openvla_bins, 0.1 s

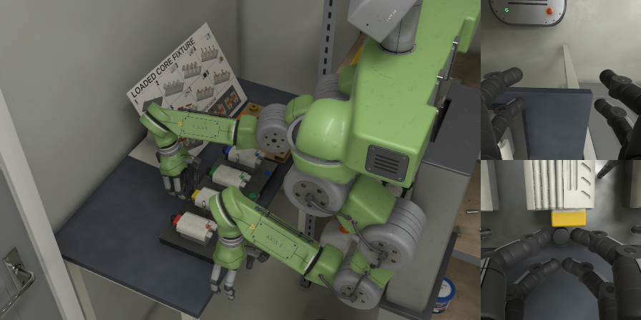R -153 88 1764, 24 76 60, -45 63 -63, 18, tips 19 -16 146, 18 18 146, -18 9 146, -18 -9 145. L -16 282 1499, 2 72 70, -45 63 -63, 80, tips 19 48 146, 18 -48 146, -18 -48 146, -18 48 147. Base. Camera 1355, -2 -71 -70

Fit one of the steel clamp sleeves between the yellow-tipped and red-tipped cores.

129 119 126 129 130 133 87 128 126 128 128 129 128 128 131 128 128 125 128 128 128 128 128 128 128 162 128 128 128 128 128 128 128 128 128 128 128 128 128 128 128
